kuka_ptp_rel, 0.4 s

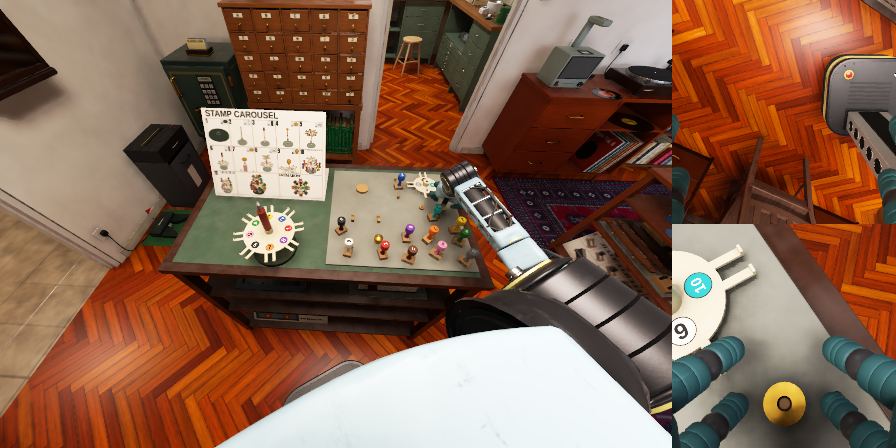R joints -4 47 13 89 18 -73 144, 444 -622 56, 28 -50 -82, -87 -49 1, 42, tips 19 -29 131, 19 29 131, -19 30 131, -19 -30 131. L joints 37 130 -21 113 -53 97 -85, 292 449 399, 0 0 -100, 0 -100 0, 112, tips 19 66 131, 19 -66 131, -19 -66 131, -19 66 131. Torso joints 750. Base. Head -26 52. Camera 119 -33 622, 55 -27 -79, -44 -90 0

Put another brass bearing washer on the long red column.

R: PTP_REL {A1 0.56, A2 -1.18, A3 -1.11, A4 -2.13, A5 -1.25, A6 2.13, A7 0.17}
R: GRIP(42.4)
